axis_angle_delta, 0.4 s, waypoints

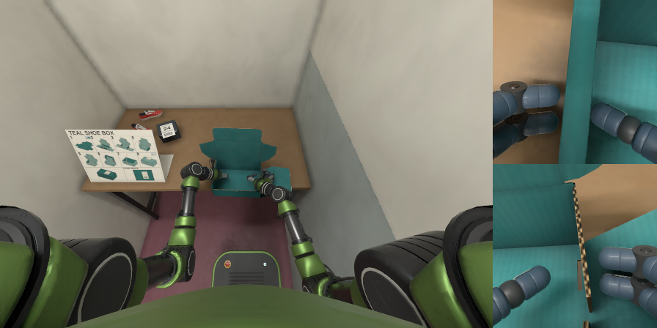R 557 -75 51, 81 3 -59, 1 -100 -4, 36, tips 0 -27 130, 12 26 131, -12 26 131. L 561 166 20, 42 0 -91, -4 -100 -2, 22, tips 0 20 129, 12 -19 131, -12 -19 130. Base. Head 0 57. Camera 103 0 857, 54 0 -84, 0 -100 0

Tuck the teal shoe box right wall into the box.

right position: -0.6 -0.4 7.7; rotation: -0.71 0.33 0.62 2.1; gripper: 6.0; thumb: 0.0 -1.2 0.7; index: 0.0 1.1 0.7; middle: 0.0 1.2 0.7
left position: 0.0 0.0 0.0; thumb: 0.0 0.0 0.0; index: 0.0 0.0 0.0; middle: 0.0 0.0 0.0
base: 0.0 0.0 0.0
